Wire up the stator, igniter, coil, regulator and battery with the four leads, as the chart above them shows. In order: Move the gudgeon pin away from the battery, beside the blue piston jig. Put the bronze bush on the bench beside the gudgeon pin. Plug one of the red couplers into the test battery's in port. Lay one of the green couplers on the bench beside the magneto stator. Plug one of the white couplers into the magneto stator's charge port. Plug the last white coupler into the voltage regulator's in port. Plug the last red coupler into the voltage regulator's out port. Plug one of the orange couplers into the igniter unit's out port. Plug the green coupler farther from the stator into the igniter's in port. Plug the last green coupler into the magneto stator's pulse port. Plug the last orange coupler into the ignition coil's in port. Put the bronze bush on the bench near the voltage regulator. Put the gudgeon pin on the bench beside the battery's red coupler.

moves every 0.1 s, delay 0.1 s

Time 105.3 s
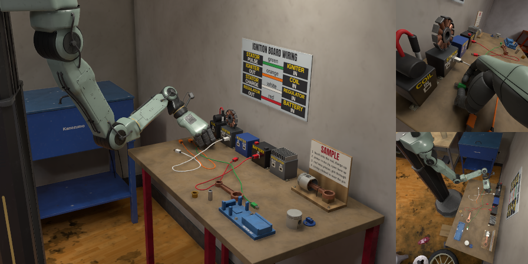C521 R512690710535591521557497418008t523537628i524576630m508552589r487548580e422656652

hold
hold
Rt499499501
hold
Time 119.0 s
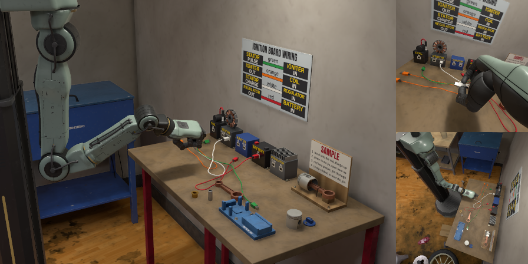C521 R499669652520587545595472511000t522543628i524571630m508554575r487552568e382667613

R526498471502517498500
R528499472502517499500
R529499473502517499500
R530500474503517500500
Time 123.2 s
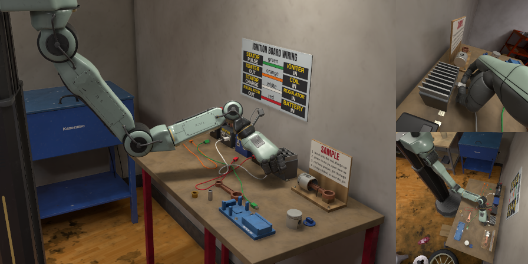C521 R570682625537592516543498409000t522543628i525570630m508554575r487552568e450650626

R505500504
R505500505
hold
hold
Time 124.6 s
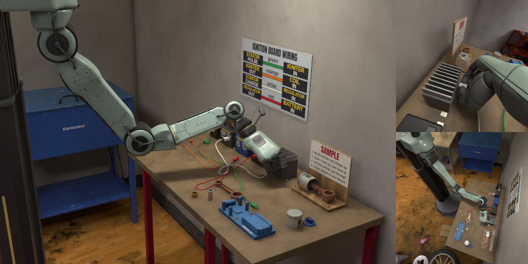C521 R571682626537592516543498410000t522543628i525570630m508554575r487552568e451650626

R495502497t500499500i500501500
R490504494t500499500i500501500
R487504493t500498500i500503500
R488503493t500497500i500503500
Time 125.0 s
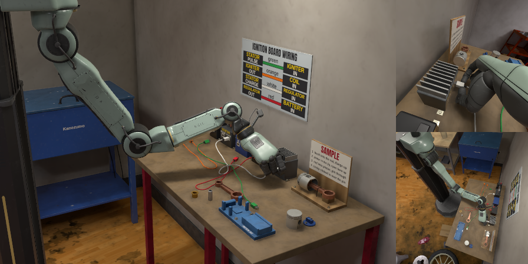C521 R568683624537592516543498410003t522541628i525573631m508554575r487552568e448652625

R492502495t500498500i499502500m500500501r500499501
R497501498t501502501i499498500m500499514r500496512
Rt501505501i500495500
R501500501i500495500
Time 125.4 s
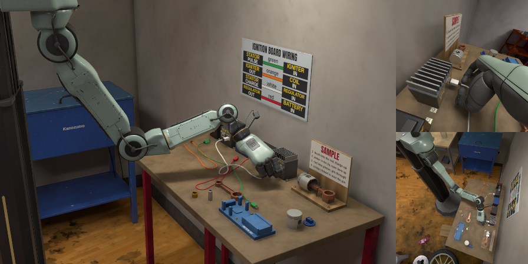C521 R566684623537592516543498410002t522541628i524572631m508552586r487548577e446654624

Rt500504500i500495500
R501500501i500495500
Rt500503500i501495500
R502500501t500503500i501495500
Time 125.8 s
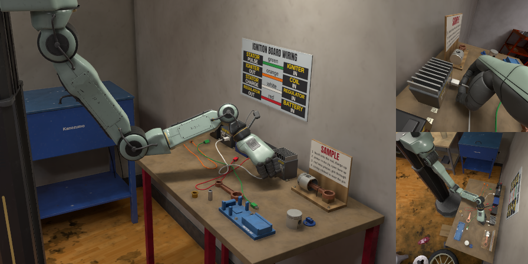C521 R566684623537592516543498410000t522545629i525566631m508552589r487548580e446653624

R504499503t500504500i500499500
R507499505t501503498i501495497
R508500506t502512493i502487492m500500497r500501497
R507499506t504519488i505479487m500500496r500500496
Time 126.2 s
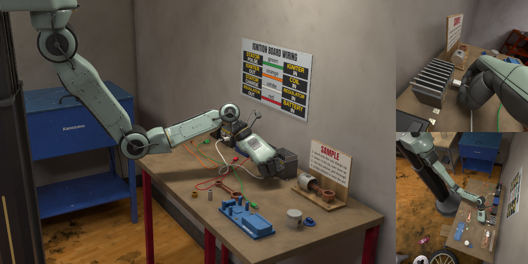C521 R567684624537592515542498409000t521547628i525566631m508553589r487548579e448652625

R508498508t505521488i505478486
R509499509m500500496r500500497
R508499510t505519489m500500496r500500497
Rt505518489m500500496r500500497
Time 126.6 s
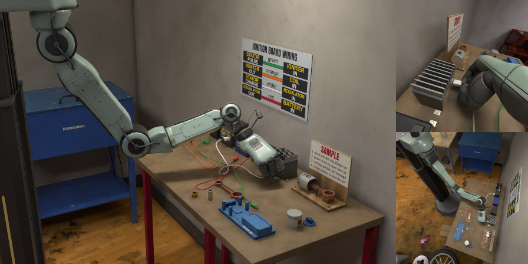C521 R568684624537592515541498409000t521549627i525565630m508553583r487549574e448652625

Rm500500496r500501497
Rm500500496r500501497
R506499508i505479487r500500497
R504499504t503511493i503486491m500500501r500499501
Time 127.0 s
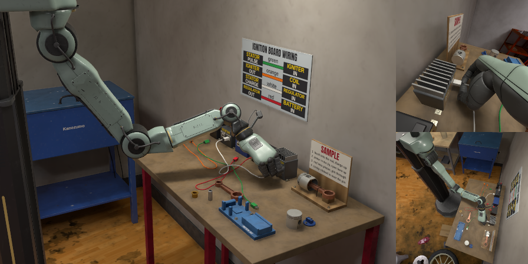C521 R568684624537591515541498409000t521549627i525566630m508553578r487549571e448652625

R501500500t502499499i501499497m500498505r500499506
R500500500t501490502i499508500m500500509r500500508
R500499500t501496502i500503501m500501506r500500507
R497495499t500493503i499505502m500501506
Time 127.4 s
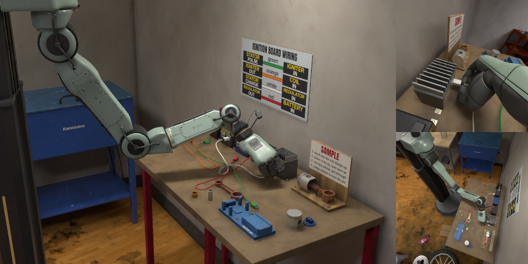C521 R568684624537591516543498410000t522543628i524571630m508552586r487548578e448652625

R493491495t500494501i499506501m500500503
R486486491t500491501i499508500m500500503
R481482488t500494500
R480482489
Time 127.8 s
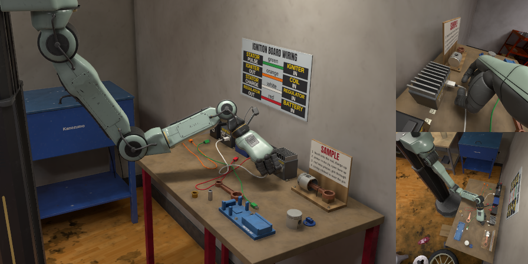C521 R562678621537591516543498410011t522535629i524578631m508553590r487548580e444655623

R483485491
R490492496
R497498499
hold
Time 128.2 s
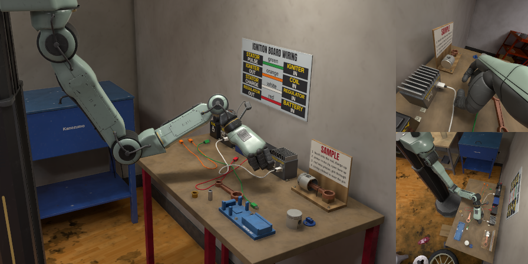C521 R558674618537591516543498410012t522534629i524578631m508553590r487548580e441656622

hold
R494497507500498497500t500499500i499501500
R487495516499494494500t500498500
R478494527499491492500i500501500
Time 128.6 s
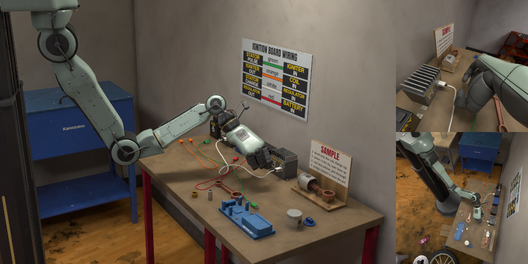C521 R555673622540590517546496411013t522533629i523579631m508553590r487548580e437658622

R471495535499490491500
R468497538499489492500
R468500538499488495500
R468503538498488499500
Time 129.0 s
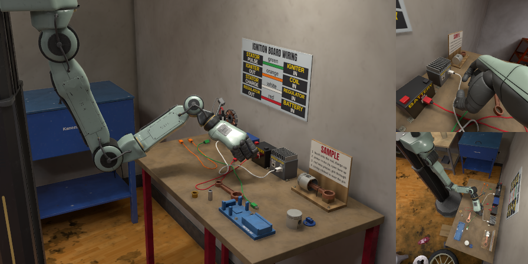C521 R540671640546586523561488422015t522532629i523580631m508553590r487548580e420664622

R469506538498488502500
R474509535498488505500
R480510530497489507500
R491511522497491506500
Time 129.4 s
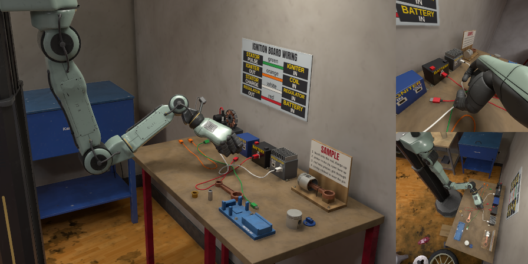C521 R530674653538589525573488432015t522532629i523580631m508553590r487548580e414665623

R499511514498493505500
R502507507499496503500
hold
hold
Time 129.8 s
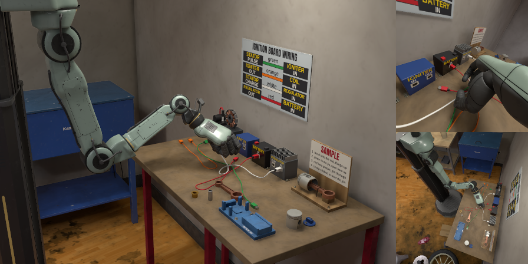C521 R530678657532591526577490437015t522532629i523580631m508553590r487548580e415665624

hold
R507507507500495503500
R515515515500490505500
R518518518500489505500
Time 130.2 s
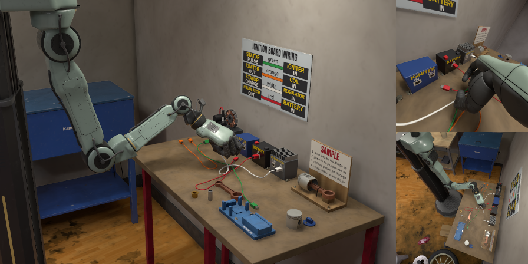C521 R533681661526592528582494443015t522532629i523580631m508553590r487548580e418664625

R516517518500490504500
R511515514500493503500
R505514508500496502500t500502500i500498500
R502511503t500502499i500498499
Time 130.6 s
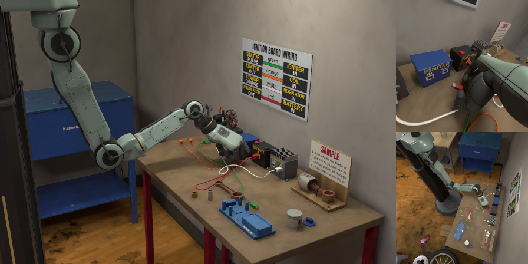C521 R537688667518594530588498453014t522533629i523579631m508553590r487548580e423663627

R501507501t501505498i501495498m500500497r500500498
R500504500t500502500i500499500m499500500r500500501
R500501500t500502499i500497499m500500499r500500499
Rt500505498i500495498m500500497r500500497
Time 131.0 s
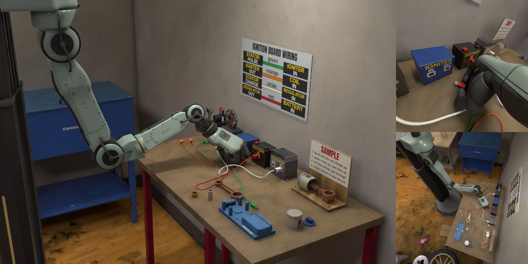C521 R537690667518594530588498453009t523536628i524576630m508553589r487548579e423663627

Rt501510496i502489495
Rt502517493i503484492m500500496r500500496
Rt499496502i499503502m500500504r500500503
Rt500504499i501495499m500500502r500500502
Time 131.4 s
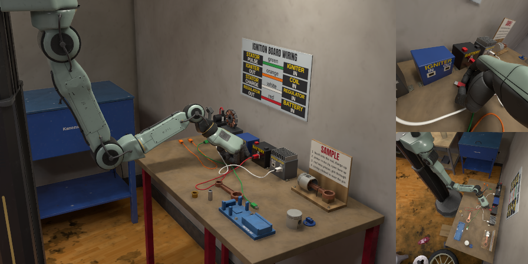C521 R538690667518594530588498453001t523541626i525570628m508553585r487548576e423663627

Rt501512495i502488495m500500499r500501499
Rt502519491i503482491r500500496
Rt503519490i504482490m500500496
Rt503520490i503481489m500500496r500500497
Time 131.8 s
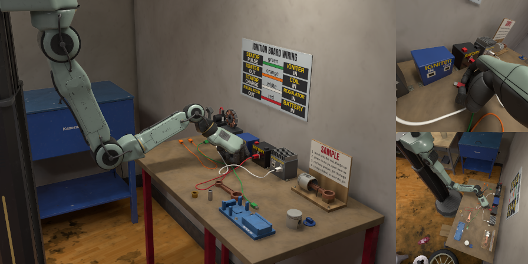C521 R538690667518593530588498453000t522542627i525570630m508553584r487548574e423663627

Ri502480489m500500496r500501497
Rt503521489m500500496r500501497
Ri504479488m500500496r500501497
R500499500500500500500
